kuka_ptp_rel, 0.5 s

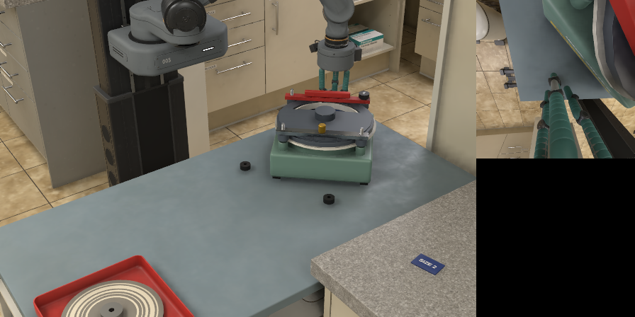R joints -3 -64 53 94 -10 39 12, 374 379 37, -1 -1 -100, 70 -71 0, 37. Torso joints 805. Base. Camera 1741 -799 993, -72 45 -53, 55 84 -3

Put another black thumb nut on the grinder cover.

PTP_REL {A1 0.25, A2 -0.42, A3 2.37, A4 -0.17, A5 0.46, A6 -2.94, A7 1.23}
